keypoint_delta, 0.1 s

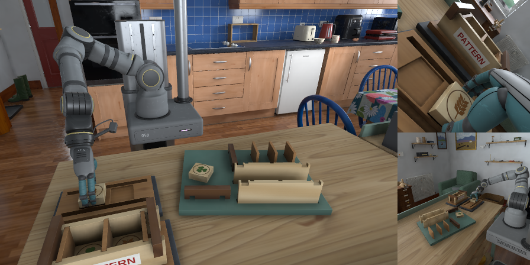R -262 393 459, -3 100 0, 29 1 -96, 51, tips 13 8 105, 18 72 105, 3 72 105. Base. Camera 444, 0 45 89, 100 0 0

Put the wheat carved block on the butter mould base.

R500507500504500487495500515t500518498i500490499m500491499 B500500500
